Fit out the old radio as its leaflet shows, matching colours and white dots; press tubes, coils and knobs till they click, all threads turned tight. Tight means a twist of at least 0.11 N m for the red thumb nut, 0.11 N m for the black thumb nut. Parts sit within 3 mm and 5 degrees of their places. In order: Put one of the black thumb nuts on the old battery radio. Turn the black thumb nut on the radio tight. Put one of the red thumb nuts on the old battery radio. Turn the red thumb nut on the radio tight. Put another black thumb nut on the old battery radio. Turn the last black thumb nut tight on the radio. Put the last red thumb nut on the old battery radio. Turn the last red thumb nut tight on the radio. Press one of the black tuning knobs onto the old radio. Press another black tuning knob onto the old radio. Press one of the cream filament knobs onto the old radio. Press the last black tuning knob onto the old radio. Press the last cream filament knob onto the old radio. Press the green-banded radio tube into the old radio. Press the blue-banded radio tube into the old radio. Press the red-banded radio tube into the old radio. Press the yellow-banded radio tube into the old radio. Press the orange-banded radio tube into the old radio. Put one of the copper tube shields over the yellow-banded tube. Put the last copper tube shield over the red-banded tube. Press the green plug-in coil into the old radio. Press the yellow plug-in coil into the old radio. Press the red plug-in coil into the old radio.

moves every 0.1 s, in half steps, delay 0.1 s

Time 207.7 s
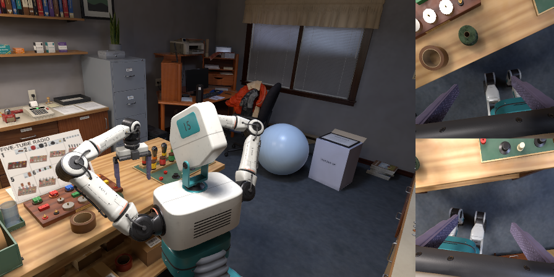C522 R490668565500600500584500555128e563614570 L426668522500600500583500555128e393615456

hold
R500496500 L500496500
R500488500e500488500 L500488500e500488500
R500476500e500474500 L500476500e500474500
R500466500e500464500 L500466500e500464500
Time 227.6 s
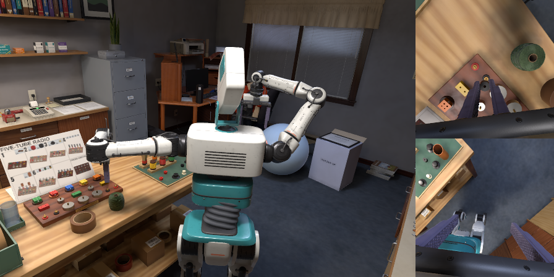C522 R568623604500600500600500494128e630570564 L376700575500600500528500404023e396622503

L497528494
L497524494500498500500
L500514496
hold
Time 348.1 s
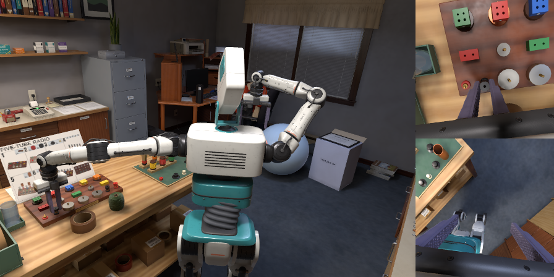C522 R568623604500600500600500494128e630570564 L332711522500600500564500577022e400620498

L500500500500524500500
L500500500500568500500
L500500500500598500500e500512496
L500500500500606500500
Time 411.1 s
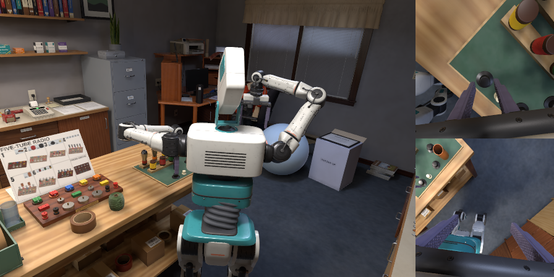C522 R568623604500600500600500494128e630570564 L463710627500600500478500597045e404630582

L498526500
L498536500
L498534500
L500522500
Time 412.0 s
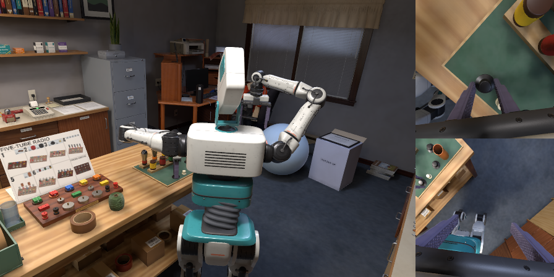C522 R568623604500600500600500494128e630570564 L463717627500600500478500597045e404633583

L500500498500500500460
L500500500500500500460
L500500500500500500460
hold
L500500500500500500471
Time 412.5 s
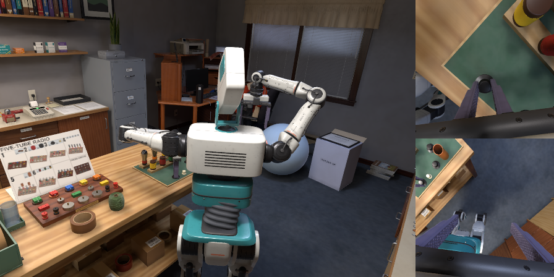C522 R568623604500600500600500494128e630570564 L463717627500600500478500597029e404633583

hold
L500484500
L500458500
L491436493
L474426480
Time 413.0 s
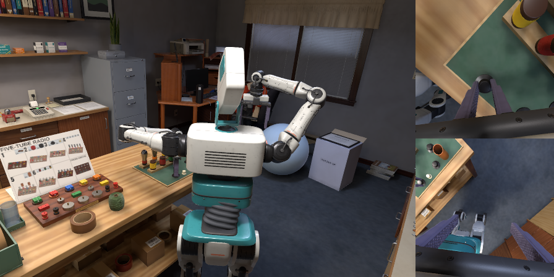C522 R568623604500600500600500494128e630570564 L463713627500600500478500597029e404632582

L453438464
L431464446
L418486435
L413496432
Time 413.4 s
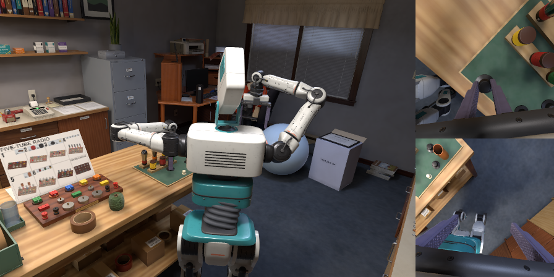C522 R568623604500600500600500494128e630570564 L453700619500600501478499597029e396628569

L411498432
L412498434
L414498434
L413498432e500494386
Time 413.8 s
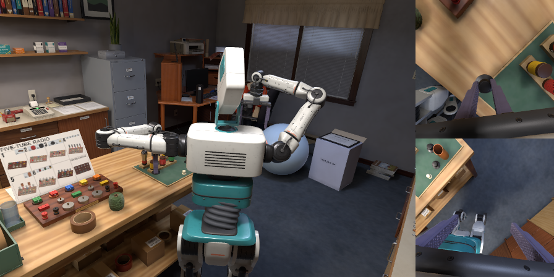C522 R568623604500600500600500494128e630571564 L433700605500600501478499597029e389626543

L413498432e508500389
L413498432
L412498434498502502500
L412498434
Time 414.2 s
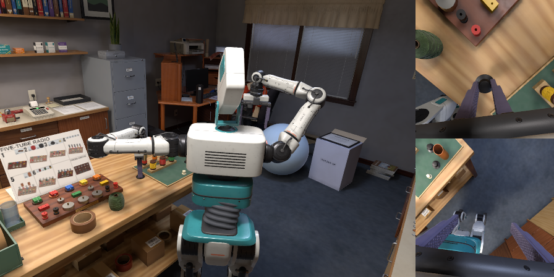C522 R568623604500600500600500494128e630570564 L414699590501600501478500597029e391625518

L413498432e531498423
L413498432e534504429
L412498434
L412498434
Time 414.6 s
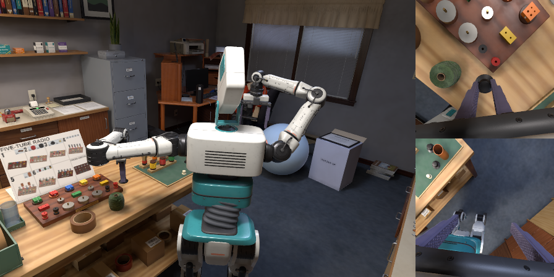C522 R568623604500600500600500494128e630570564 L394699575500600500479500598029e398624500

L414498434
L413498432e521500470
L411498432e516502478
L412498434e512502483
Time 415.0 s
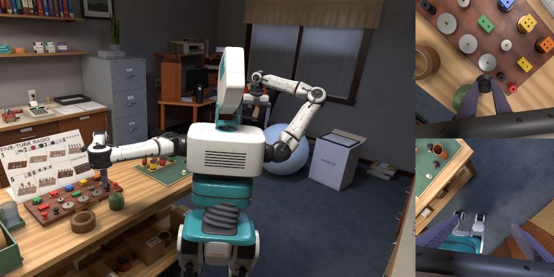C522 R568623604500600500600500494128e630570564 L375698560500600500479500598029e404623491

L414498434e504502496
L413498432e500500500
L414498434500502502500e496504504
L416502437e489504513
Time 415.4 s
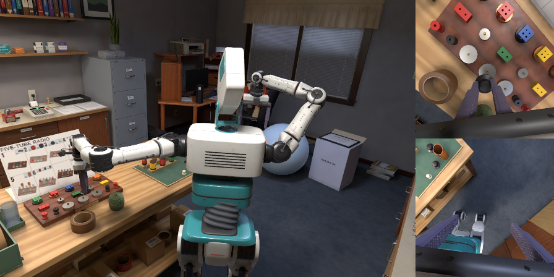C522 R568623604500600500600500494128e630571564 L356698545501600500479500598029e405624489

L433514450e487508515
L461532471498500502500
L483532490
hold
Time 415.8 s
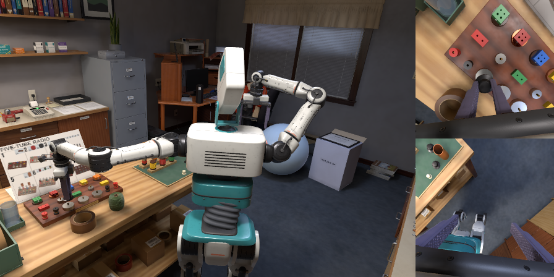C522 R568623604500600500600500494128e630570564 L342701534501600501479500598029e403626492

L500502502
hold
hold
L500508502
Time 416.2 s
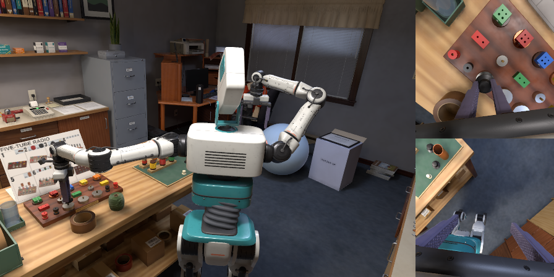C522 R568623604500600500600500494128e630570564 L341703534500600500479500598029e403626492

L500516502
L500516502
L500512502
L500510500
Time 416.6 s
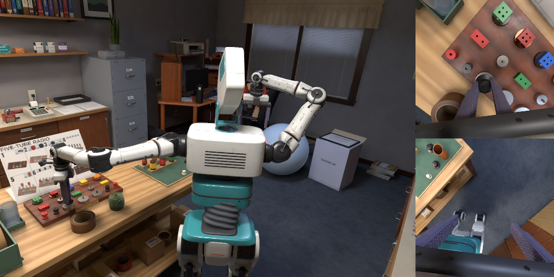C522 R568623604500600500600500494128e630570564 L341706534500600500479500598029e403627492

L500510500
hold
L500502500
hold
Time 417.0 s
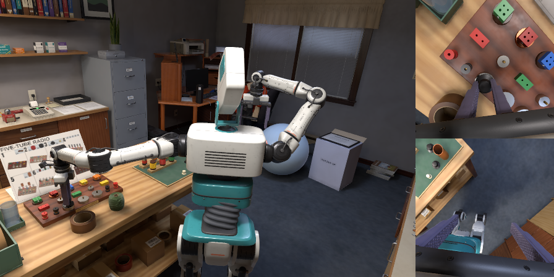C522 R568623604500600500600500494128e630570564 L341708534500600500479500598029e403628492

hold
L500508500
L500518500
L500522502
L500530500
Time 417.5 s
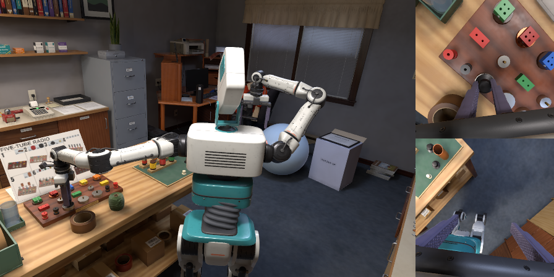C522 R568623604500600500600500494128e630570564 L341709534500600500479500598029e403628493

L500532500
L500528500
L500518500
L500508500e502508498
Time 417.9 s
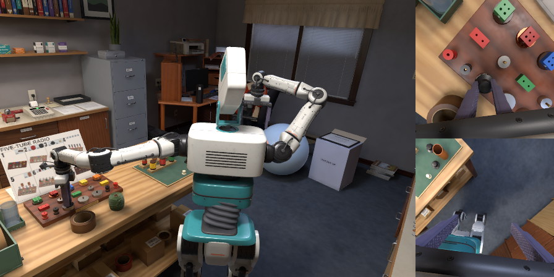C522 R569623604499600500600501494128e630570564 L341709534499600500479500598029e402628493

L500506502
hold
hold
hold
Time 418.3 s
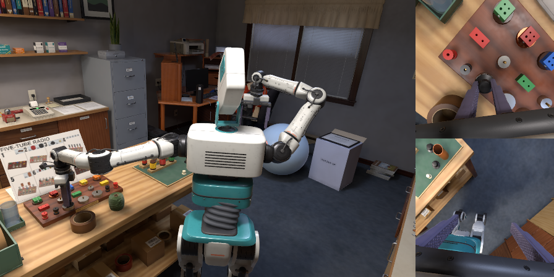C522 R568623604500600500600500494128e630571564 L341709534499600500479500598029e403629492

L500500500
L500494500
hold
hold
hold
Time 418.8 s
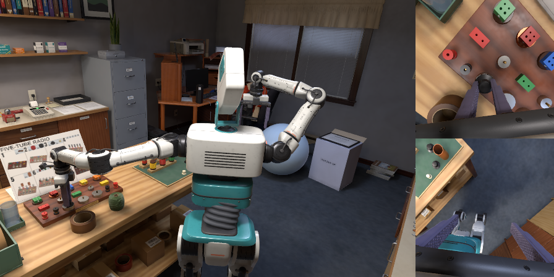C522 R568623604500600500600500494128e630571564 L341709534500600500479500598029e403629492

L500494500500500500516
hold
hold
hold
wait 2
